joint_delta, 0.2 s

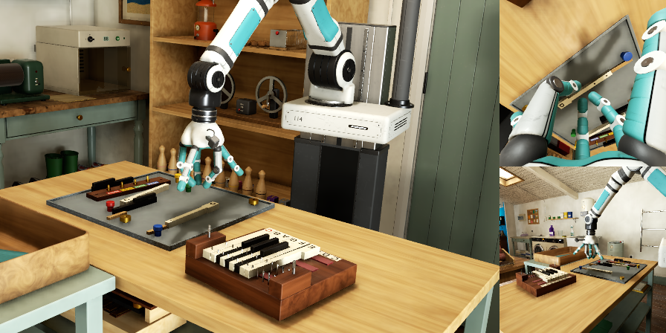R joints 13 34 102 0 41 85, 595 -119 923, 4 0 -100, -14 -99 0, 20, tips 0 -18 146, 113 -36 129, 10 15 147, -11 15 147, -111 -36 131. Torso joints 703. Base. Camera 1815 628 1358, -86 -43 -26, -46 89 5

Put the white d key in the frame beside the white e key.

R540514526502459445500t500500500i501499499m500500500r500500500l498499498 B500500500
